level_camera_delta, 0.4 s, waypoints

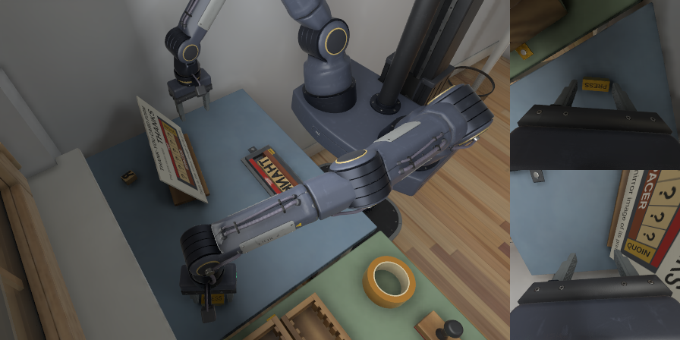R -172 746 754, 0 100 0, -83 0 -56, 70. L -88 814 237, 0 100 -7, -100 0 -4, 65. Base. Camera 849, 1 81 59, 100 -1 0

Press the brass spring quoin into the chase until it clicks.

R500500500 L499507501500500500450
